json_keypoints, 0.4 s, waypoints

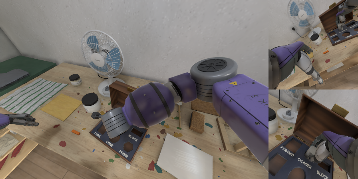R 407 50 207, 6 13 -99, 91 -42 0, 29, tips 16 24 125, 24 68 126, 6 66 125, -10 43 56. L 272 389 325, 0 0 -100, -96 29 0, 96, tips 15 12 123, 21 -106 124, 4 -106 125, -13 -107 122. Base. Head 0 43. Camera 142 0 671, 73 0 -68, 0 -100 0
{"right": {"points": [399.3, 34.6, 325.3, 384.6, 60.5, 206.6, 428.8, 40.3, 206.6], "thumb": [16.0, 23.6, 124.5], "index": [24.1, 67.8, 125.5], "middle": [6.4, 66.4, 125.3], "ring": [-10.1, 43.1, 55.6]}, "left": {"points": [271.7, 389.1, 444.8, 216.4, 406.1, 324.7, 327.2, 372.0, 324.9], "thumb": [15.1, 12.0, 123.1], "index": [21.1, -105.7, 124.2], "middle": [4.0, -106.2, 125.3], "ring": [-12.5, -106.9, 121.6]}, "base": [0.0, 0.0, 0.000], "head": [0.001, 0.752]}

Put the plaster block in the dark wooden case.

{"right": {"points": [399.4, 34.6, 325.0, 379.7, 62.8, 206.2, 433.9, 38.0, 206.3], "thumb": [14.9, 19.2, 124.5], "index": [24.1, 72.8, 125.5], "middle": [6.4, 74.2, 125.2], "ring": [-10.1, 40.1, 61.6]}, "base": [0.0, -0.2, 0.001]}
